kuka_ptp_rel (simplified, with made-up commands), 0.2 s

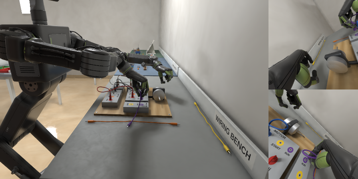R joints 81 12 -95 100 38 -90 90, 499 24 92, 9 -9 -99, 100 0 9, 0, tips 15 38 124, 23 48 125, 6 57 126, -10 42 56, -22 41 51. L joints 63 36 -58 41 130 -57 -82, 664 247 88, 26 -41 -87, -47 74 -48, 14, tips 17 -26 106, 17 -68 108, 7 -44 74, -10 -40 66, -21 -40 59. Torso joints 414. Base. Camera 518 -798 407, -6 94 -33, 100 6 0

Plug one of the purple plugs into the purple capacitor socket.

R: PTP_REL {A1 0.04, A2 -0.65, A3 -0.05, A4 -1.24, A5 1.05, A6 -0.27, A7 -1.16}
R: GRIP(0.0)
L: GRIP(14.5)
